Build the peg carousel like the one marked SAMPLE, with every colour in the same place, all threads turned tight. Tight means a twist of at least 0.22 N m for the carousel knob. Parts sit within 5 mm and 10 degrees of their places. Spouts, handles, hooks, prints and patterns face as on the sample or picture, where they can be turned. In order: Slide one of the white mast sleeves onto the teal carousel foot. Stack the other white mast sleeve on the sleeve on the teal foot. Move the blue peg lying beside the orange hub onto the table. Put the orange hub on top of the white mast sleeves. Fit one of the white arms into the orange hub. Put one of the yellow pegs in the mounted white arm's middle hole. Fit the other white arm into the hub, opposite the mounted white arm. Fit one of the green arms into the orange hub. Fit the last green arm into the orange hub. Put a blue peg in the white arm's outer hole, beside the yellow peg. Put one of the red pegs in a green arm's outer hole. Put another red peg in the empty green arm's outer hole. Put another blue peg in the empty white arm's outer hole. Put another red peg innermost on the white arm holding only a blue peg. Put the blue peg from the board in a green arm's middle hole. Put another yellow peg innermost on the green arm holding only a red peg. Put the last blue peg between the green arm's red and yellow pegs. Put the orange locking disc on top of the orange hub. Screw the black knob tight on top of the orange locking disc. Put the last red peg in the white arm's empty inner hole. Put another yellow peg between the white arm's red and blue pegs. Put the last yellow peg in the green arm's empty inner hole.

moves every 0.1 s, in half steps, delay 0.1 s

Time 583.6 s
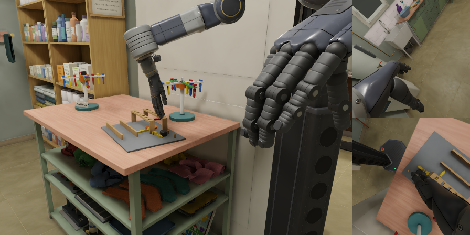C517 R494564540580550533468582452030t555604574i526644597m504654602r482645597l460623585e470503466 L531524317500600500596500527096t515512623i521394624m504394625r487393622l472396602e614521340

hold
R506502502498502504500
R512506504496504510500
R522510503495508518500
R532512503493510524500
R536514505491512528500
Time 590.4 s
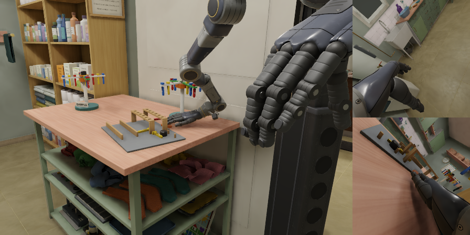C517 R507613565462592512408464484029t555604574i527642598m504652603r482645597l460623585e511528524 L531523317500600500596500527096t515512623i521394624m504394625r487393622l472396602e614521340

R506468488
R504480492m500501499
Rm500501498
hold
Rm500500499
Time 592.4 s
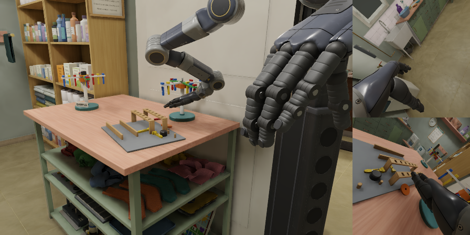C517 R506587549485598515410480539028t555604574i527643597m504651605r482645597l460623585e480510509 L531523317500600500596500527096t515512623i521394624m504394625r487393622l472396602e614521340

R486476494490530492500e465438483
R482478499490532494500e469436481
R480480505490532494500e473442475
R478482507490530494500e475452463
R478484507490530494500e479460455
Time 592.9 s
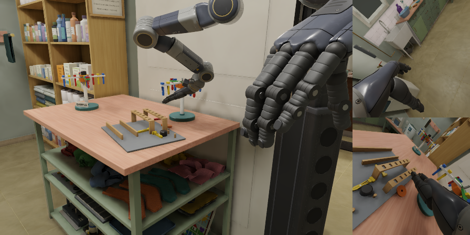C517 R501581548495600508427491568028t555604574i527643597m504651606r482645597l460623585e469492501 L531524317500600500596500527096t515512623i521394624m504394625r487393622l472396602e614521340

R478486509490530496500e480464453
R478486509492530496500e487468454
R482488509494524496500e489472462
R488490506494516498500e491482470
R494494504496510498500
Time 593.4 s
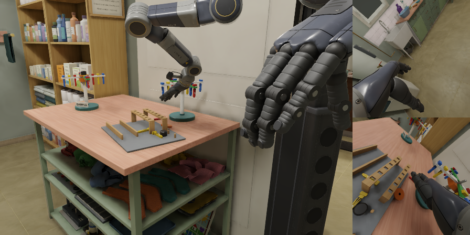C517 R496578549499600500445500584028t555604574i527643597m504651606r482645597l460623585e465484491 L531524317500600500596500527096t515512623i521394624m504394625r487393622l472396602e614521340

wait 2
R502500500
hold
Rt503498501i499499502m500501498
Rt518483511i496495506m499480514r500491509l500499502
Rt522455529i492481518m499431518r502451523l502481514
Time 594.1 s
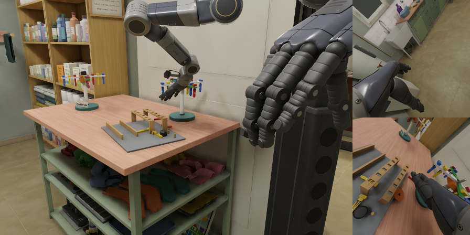C517 R495577550500600500447500585029t558602575i526643598m504649607r482644598l460623585e465483490 L531524317500600500596500527096t515512623i521394624m504394625r487393622l472396602e614521340

Rt501427543i491472521m501402486r506410504l511438515
Rt458413539i493472517m503423455r507413463l518422483
Rt440428520m502467457r505452448l513445461
Ri499491503m501493480l511482463
Rt484484497m500498493l505498485
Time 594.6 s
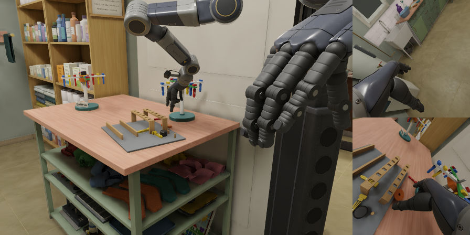C517 R495577550500600500447500585062t527498626i516605624m506544581r490541573l477540570e465483490 L531524317500600500596500527096t515512623i521394624m504394625r487393622l472396602e614521340

Rt494494498m500500495r500499496l501500495
Rl500500498
Rt496498499r500500499
hold
hold
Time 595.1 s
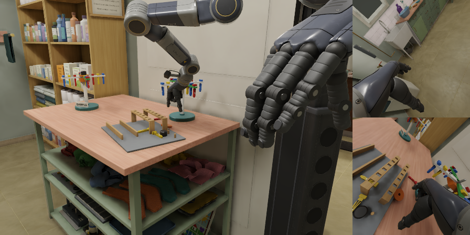C517 R495577550500600500447500585070t515488623i516601625m506544574r490540566l478539560e465483490 L531524317500600500596500527096t515512623i521394624m504394625r487393622l472396602e614521340

hold
hold
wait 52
R498510506498500502500t500504501i499499500
R490522510496500506500t500516502i499490501e504530502
R483538519494500510500t500517501i500490500e508548506
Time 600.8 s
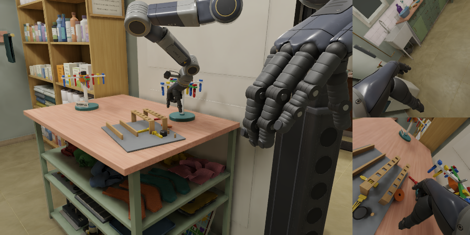C517 R494580551498600498447500585061t515493624i515596627m506544574r490540566l478539560e466486490 L531524317500600500596500527096t515512623i521394624m504394625r487393622l472396602e614521340

R475552527492498512500t500513501e514562512
R473558529492498514500t500505500i500498498e519564515
R475556527492498514500t500505500i500504499e519552525
R481542521494500510500t500507500i500498501m500500498r500500498l501500498e517536521
R488526514496500506500t500501500i500499500m501500500r500499500l501500499e510526506
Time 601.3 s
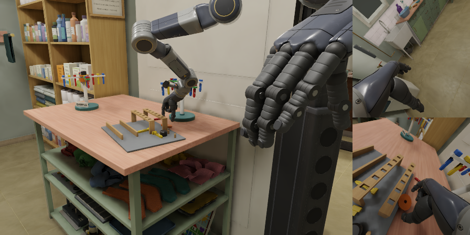C517 R487593557487599492446500584045t515508624i515592626m506544574r490540566l478539560e469498495 L531524317500600500596500527096t515512623i521394624m504394625r487393622l472396602e614521340

R494510506498500504500t500503500i500493500m500500499r500500499l500500499
R500502502m500500497r500500497l500500498
Rt500497500i500500499m500500501r500500501l500500501
R502500500i500502500m500500502r500500502
Rr500500502
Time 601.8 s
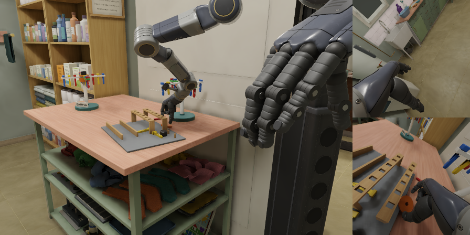C517 R486595558485598490446500584042t515508625i515587625m506544574r490540565l479539559e471502496 L531524317500600500596500527096t515512623i521394624m504394625r487393622l472396602e614521340

hold
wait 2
R502512500
R502524500
R502528502e510530490
R502526502502500500500e511536480
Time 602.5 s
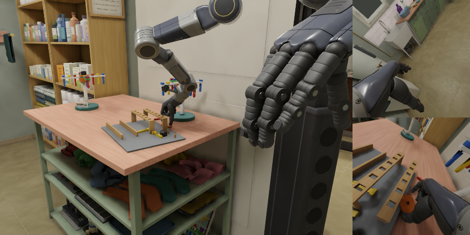C517 R486599558485598490446500584044t515507625i515587626m506544574r490540566l479539560e472506495 L531524317500600500596500527096t515512623i521394624m504394625r487393622l472396602e614521340

R502516500e509526482
hold
hold
hold
Rt500503500i500497500
Rt500504500i500490500
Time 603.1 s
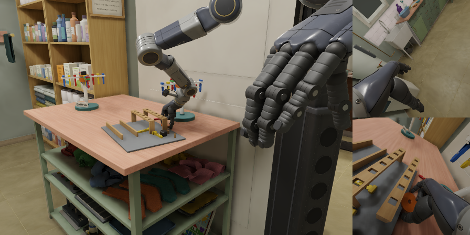C517 R486602558485599491446499584043t515508625i515587626m506544574r490540566l479539560e473509493 L531524317500600500596500527096t515512623i521394624m504394625r487393622l472396602e614521340

Rt500504500
Rt500504500i500496500
Rt500503500i500498500
Rt500503500
Rt500504500
Rt500502500i500496500l500500499
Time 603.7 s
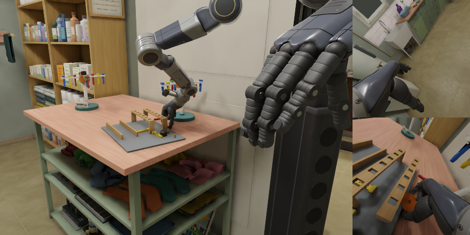C517 R486602558485599491446499584033t515513625i515578626m506544574r490540566l479539560e473509493 L531524317500600500596500527096t515512623i521394624m504394625r487393622l472396602e614521340

R502498500t500504500i500493499m500500497r500501498l500500497
R502484500r500500497l501500497
R500466500t501507499i501492499m500500497r500500497
R500442502i501494499m500500497r500500497l501501498e482464497
R502420502m500500497r500500497l500500498e478450497
R502406500m500500497l500500498e478442493
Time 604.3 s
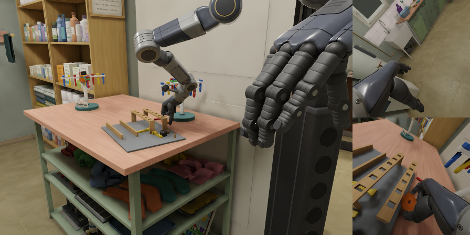C517 R486592558485599491446499584032t515513624i515576625m506544570r490540562l479540556e470502491 L531524317500600500596500527096t515512623i521394624m504394625r487393622l472396602e614521340

R504402504e478440491
R508402512500504498500t500506500m500500498r500501499l500501499e482438497
R511402518500508498500e486438500
R515402528500510496500e490434508
R519404537502514496500r499501499e494436512
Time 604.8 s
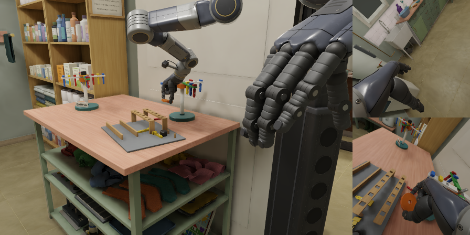C517 R487568560486599492448499586032t515513624i515576625m506544567r490541560l479540554e466488490 L531524317500600500596500527096t515512623i521394624m504394625r487393622l472396602e614521340

R523404545502516494500e498442514
R526408551502518494500e500444514 Le500498500
R528412557504522494500e505448518
R532422563504524492500e507456522
R538454575504528490500e509480534
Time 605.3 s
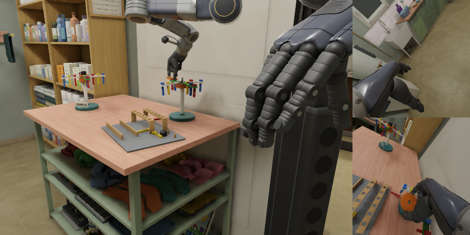C517 R494540575491600497465500594032t515513625i515576625m506544566r490541559l478540554e466470496 L531524317500600500596500527096t515512623i521394624m504394625r487393622l472396602e614521340

R543488585502532488500e511504546
R543516585502532488500e514524550
R539530577504530488500e511534542
R526534549502520492500e509532530
R513532522502508496500e504526512
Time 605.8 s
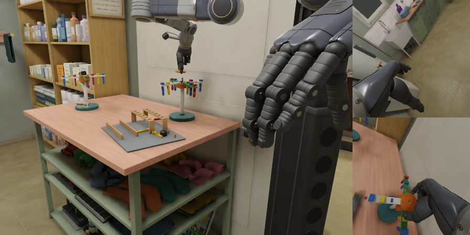C517 R505540596501600499493501600032t515513625i515576625m506544566r490541559l478540554e469475507 L531523317500600500596500527096t515512623i521394624m504394625r487393622l472396602e614521340

R506522504e502516504
hold
hold
hold
R500504502500502498500
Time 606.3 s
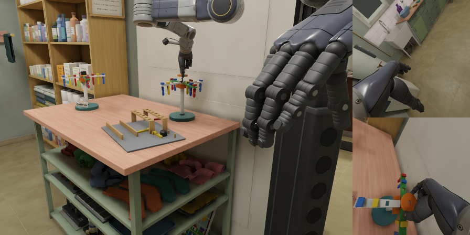C517 R506544597503600500494500600032t515513625i515576625m506544566r490541559l478540554e470477508 L531524317500600500596500527096t515512623i521394624m504394625r487393622l472396602e614521341

R500508502
R500510502500500498500
R502512500
R504516500
R502520500
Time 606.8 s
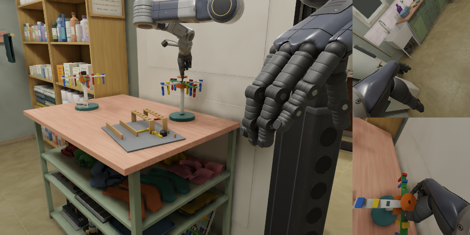C517 R506547597504600500495500600032t515513625i515576625m506544566r490541559l478540554e470479508 L531523317500600500596500527096t515512623i521394624m504394625r487393622l472396602e614521340

R502522500
R502518500
R504510500
hold
R502500500
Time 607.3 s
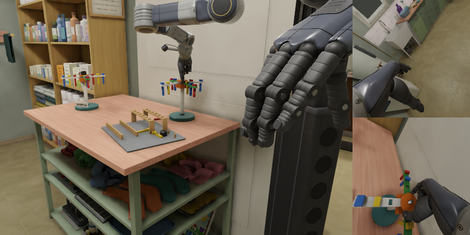C517 R506551597504600500495500600032t515513625i515576625m506544566r490541559l478540554e470482508 L531523317500600500596500527096t515512623i521394624m504394625r487393622l472396602e614521340

hold
Rt500505500i500495500
Rt500502500i500498500
Rt500499500i500501500
Rt500498500i500502500
Rt500497500i500503500
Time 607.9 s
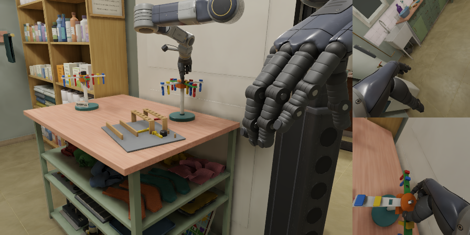C517 R506551597504600500495500600035t515511625i515578625m506544566r490541559l478540554e470482508 L531524317500600500596500527096t515512623i521394624m504394625r487393622l472396602e614521340

Rt500496500i500504500
Rt500496500i500508500m500500504r500500502l500500502
Rt500498500m500500506l500500503
Rm500500506
Ri500501500r500500502
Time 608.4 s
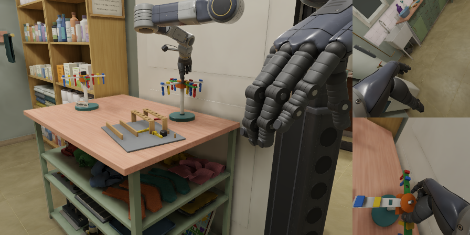C517 R506551597504600500495501600043t515507625i515586625m506544572r490541561l478540556e470482508 L531523317500600500596500527096t515512623i521394624m504394625r487393622l472396602e614521340

R502498500m500500502l500500502
R502488500r500500502
R502476500r500500502e498480500
R500462496r500500502e496468496
R500454494l501499501
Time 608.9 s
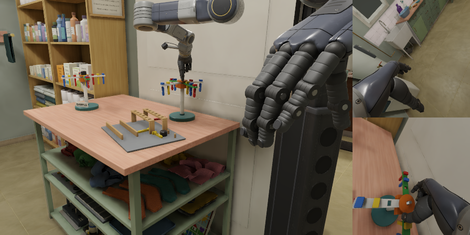C517 R506547597504600500495500600043t515507625i515586625m506544574r490541564l478540558e470478507 L531524317500600500596500527096t515512623i521394624m504394625r487393622l472396602e614521340

R500460494r500499501
R502472496r500499501
R502486498498498500500
hold
R504500502500500500500
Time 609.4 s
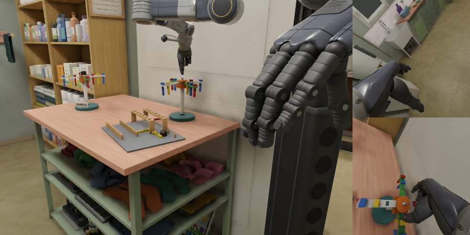C517 R505540596504600499494501600043t515507625i515586625m506544574r490540566l479539559e469475506 L531524317500600500596500527096t515512623i521394624m504394625r487393622l472396602e614521340

R504500500
R502500496t500502500i500496500
R498500486500498500500t500510500i500489500
R493502470500496500500
R486504444500492502500t500508500i500495500
R481506423500490502500t500502500i500498500e482496433
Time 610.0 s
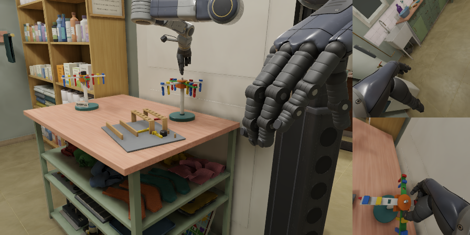C517 R504541592504600500492501600029t515516625i515576625m506544574r490540566l479539559e467475500 L531523317500600500596500527096t515512623i521394624m504394625r487393622l472396602e614521340

R477510409500488502500t500498500e483496422
R475514401500486502500t501503499i501493499m500500499r500500499l500500499e487502410
R475518401500486502500t500502500i500499500m500500501r500500501l500500501e493506406
R475524403498486502500m500500501r500500501e499508406
R475530405498486502500l501500501e509514402
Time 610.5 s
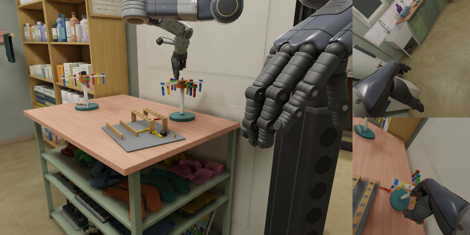C517 R496545566502600501480500598025t515519624i515573625m506543574r490540566l478539559e464476475 L531524317500600500596500527096t515512623i521394624m504394625r487393622l472396602e614521340

R477538407498486502500e513520398
R477544409498488502500e525526401
R477548413498488502500e531524401
R477552415500488502500e541522407
R479558419500488500500e549526406
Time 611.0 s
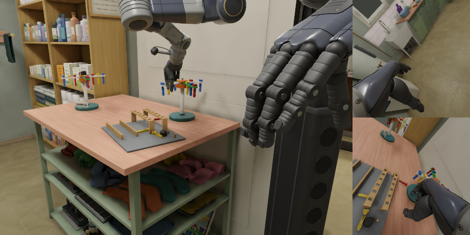C517 R489556540501600501468500595026t515519625i515575625m506544575r490540566l479539560e471483447 L531524317500600500596500527096t515512623i521394624m504394625r487393622l472396602e614521340

R482564429498490500500e550532422
R484572442498492502500e548542440
R489580460498494502500e541550459
R493584476500496500500e535556477
R498584488e530558491
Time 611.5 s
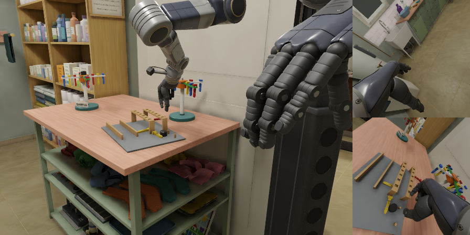C517 R485573525500600500461500592026t515519625i515575625m506544575r490540566l479539560e482492433 L531524317500600500596500527096t515512623i521394624m504394625r487393622l472396602e614521340

R500578496
R500560502
R500540502
R500518502
R502504502
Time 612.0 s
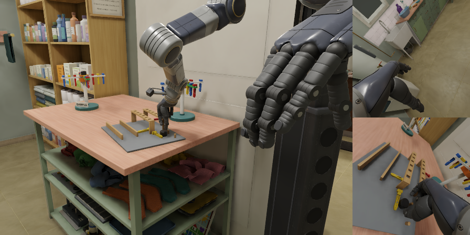C517 R484592523500600501460500592026t515519625i515575625m506544575r490540566l479539560e488505433 L531524317500600500596500527096t515512623i521394624m504394625r487393622l472396602e614521340

R502500502
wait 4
R500500504
hold
hold
hold
R502512502
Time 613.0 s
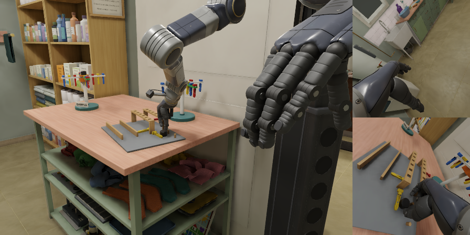C517 R484592523500600501460500592026t515519625i515575625m506544575r490540566l479539560e488506433 L531524317500600500596500527096t515512623i521394624m504394625r487393622l472396602e614521340

R502526500498498500500
R502530500
R500528500
R500516502
hold
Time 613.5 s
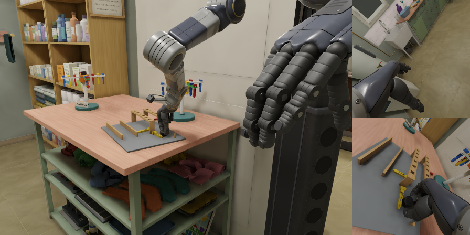C517 R484599523500600500460500592026t515519625i515575625m506544575r490540566l479539560e491510434 L531524317500600500596500527096t515512623i521394624m504394625r487393622l472396602e614521340

hold
Rt500506500i500496500
Ri500495500
Rt500506500i500495500
Rt500505500i500495500
Rt500502500i500498500
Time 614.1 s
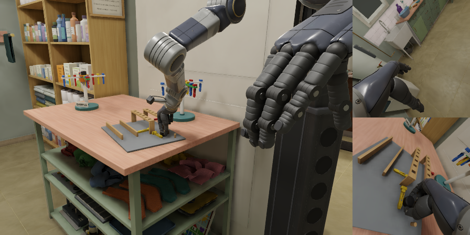C517 R484599523500600500460500592017t515525625i515570626m506544575r490540566l479539560e491510434 L531524317500600500596500527096t515512623i521394624m504394625r487393622l472396602e614521340

Rt500505499i501494499m500500498r500500499l500500499
R502498502t500509498i501491498m500500497r500500497l500500497
R502486502m500500497
R502468502t501510498i501490498m500500497r500500497l501500497
R502442508m500500497r500500497e476462501
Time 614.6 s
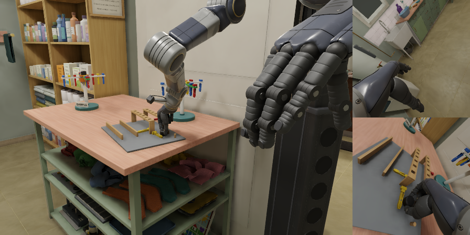C517 R484597523500600500460500592015t515526625i515569625m506544571r490540564l479539557e490508433 L531524317500600500596500527096t515512623i521394624m504394625r487393622l472396602e614521340

R504422514m500500497r500500497l501501498e466450505
R509412528m500500497r500500497l500500498e461452517
R515412544e459466535
R520418561m500500497r500501497l500500498e456482553
R522426573e452494572
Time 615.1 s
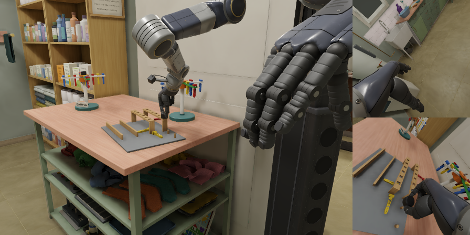C517 R486575530500600500460500591015t516526625i515568626m507544567r490540559l479540554e479498440 L531524317500600500596500527096t515512623i521394624m504394625r487393622l472396602e614521340

R523430579m500500497r500501498l500501498
R523432581
R525434583
R527438585500500502500t500509498m500501499r500501499l500501499e470494609
R527442589e476488613
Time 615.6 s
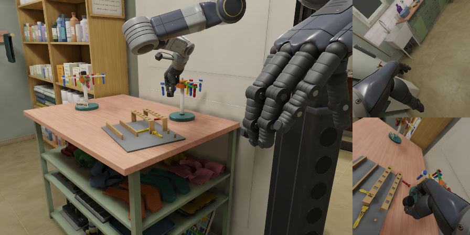C517 R493555552500600500460501592015t516526625i515568626m507544564r490541557l478541552e468498467 L531524317500600500596500527096t515512623i521394624m504394625r487393622l472396602e614521340

R527446591e486484613
R529454593r499501499e496484612
R531458597e504482610
R531462599e513482606
R531466597e521482599
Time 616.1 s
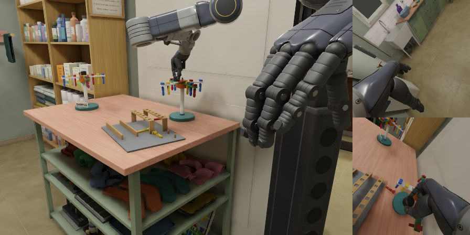C517 R500542577500600499460500591015t515526625i515568626m507545563r490542556l478542551e469493498 L531524317500600500596500527096t515512623i521394624m504394625r487393622l472396602e614521340

R529478591e527484589
R525490579e528490573
R516508550502502500500
R509522520
R502518502
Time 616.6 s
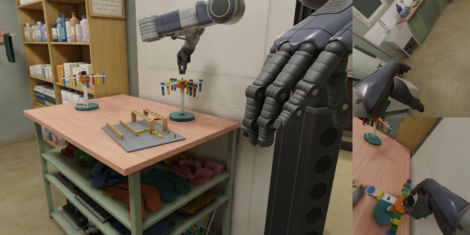C517 R506539597500600499460501592015t515526625i515568626m507545563r490543556l478542551e474491514 L531523318500600500596500527096t515512623i521394624m504394625r487393622l472396602e614521340

hold
R502500498
hold
hold
hold
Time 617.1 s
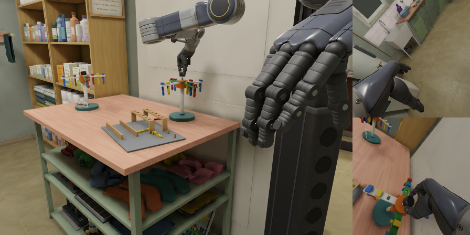C517 R507542597500600500460500592015t515526625i515568626m507545563r490543556l478542551e475492514 L531523317500600500596500527096t515512623i521394624m504394625r487393622l472396602e614521340

hold
R502498498
hold
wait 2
R502504498
R502508498502500498500
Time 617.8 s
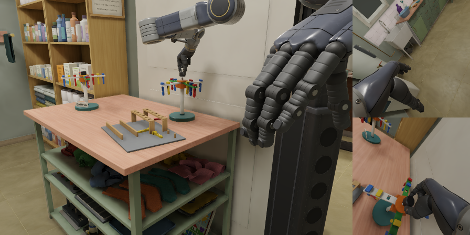C517 R507542597500600500460500592015t515526625i515568626m507545563r490543556l478542551e475493514 L531523317500600500596500527096t515512623i521394624m504394625r487393622l472396602e614521340

R502510498
R500512498
R500518500
R502518500
R504512500
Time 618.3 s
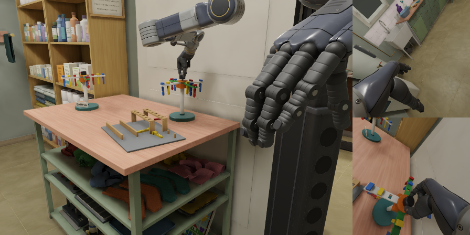C517 R506546597501600501460500592015t515526625i515568625m507545563r490543556l478542551e475495512 L531523317500600500596500527096t515512623i521394624m504394625r487393622l472396602e614521340

hold
R502504500
hold
Rt500507498i501493498
Rt500502500i500498500
R498502500t500499500i500501500
R488502496t500498500i500502500
R480502489t500497500i500503500e489496480
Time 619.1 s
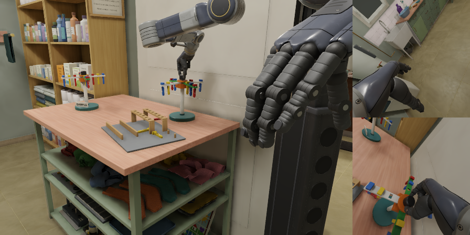C517 R505546596501600501460500592018t514524625i515570625m507545563r490543556l478542551e474496511 L531524317500600500596500527096t515512623i521394624m504394625r487393622l472396602e614521340

R489500476t501497500i500505500e487496474
R503498470t500495500m500499505r500500503l501498502e491500478
R514498488i500502500m500498507r500499504l501498505e500502498
R518500509t500498500m500499507r500498507l501498505e507500516
R527500519m500500506r500500504l500500502e511500526
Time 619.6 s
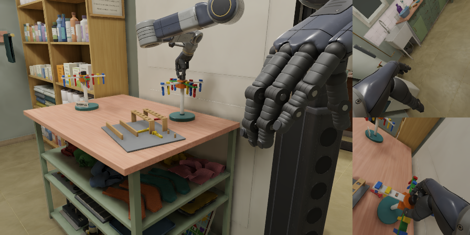C517 R505547593501600501460500592025t515519625i515575626m507543570r490541561l479539555e473495509 L531524317500600500596500527096t515512623i521394624m504394625r487393622l472396602e614521340

R535500517r500501503l500500502e513500528
R536500507i499497500r500500502e511500522
R530498503i500495499m500500501r500500502l501499503
R509498526l501500502
R486498546i500495499r500499501
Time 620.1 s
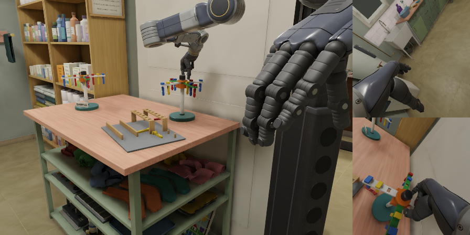C517 R511547597501600501460500592024t515519625i515574625m507543574r490541565l479539559e477495515 L531523317500600500596500527096t515512623i521394624m504394625r487393622l472396602e614521340

R477498529i500499500r500499501l500500501
R480500497i500501501
R477500483
R471500483t503502499i500501500r500500501e485496474
R468500491e487492480
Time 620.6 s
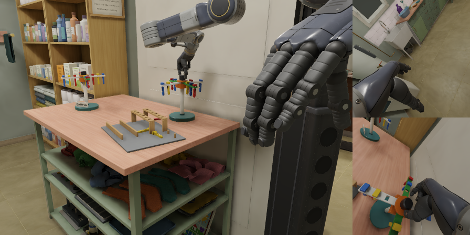C517 R505547599501600501460500592027t513516625i515574626m507543574r490540566l478539560e475495513 L531523317500600500596500527096t515512623i521394624m504394625r487393622l472396602e614521340

R472500495t504505500
R495500474t503505500
R522500453
R527500471t499500500
R524498503
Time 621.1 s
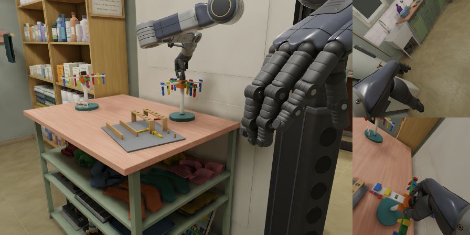C517 R504547592501600501460499592023t516521624i515575625m507543574r490541566l478539560e473496508 L531524317500600500596500527096t515512623i521394624m504394625r487393622l472396602e614521340

R529500517t499499500e511494528
R535500517t499499500
R534500507i499496500
R530498503i500495500
R509498526
